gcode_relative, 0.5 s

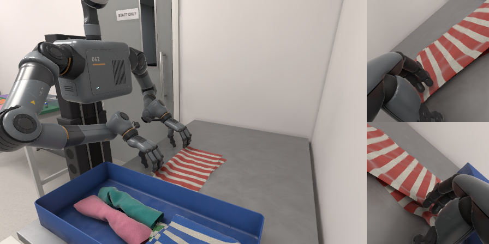R 375 -59 829, 20 1 -98, 98 1 20, 47, tips 17 15 123, 26 78 125, 6 79 125, -15 79 121. L 374 161 830, 19 0 -98, -98 -1 -19, 45, tips 17 -16 124, 26 -77 125, 6 -78 125, -15 -78 121. Base. Camera 834 -623 1260, -46 83 -32, 87 49 0

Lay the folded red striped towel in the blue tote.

T1 G91 G1 X-5.8 Y-2.5 Z29.5 A-0.1 B5.0 C3.9 S55.0
T1 M100 (thumb) -0.1 -3.0 0.0
T1 M100 (index) 0.4 3.8 0.0
T1 M100 (middle) 0.0 3.5 0.0
T1 M100 (ring) -0.4 3.7 0.0
T2 G91 G1 X-4.1 Y3.9 Z25.4 A0.3 B7.1 C-4.9 S53.7
T2 M100 (thumb) -0.1 3.2 0.0
T2 M100 (index) -0.5 -3.5 0.0
T2 M100 (middle) 0.0 -2.9 0.1
T2 M100 (ring) -0.5 -3.4 0.0
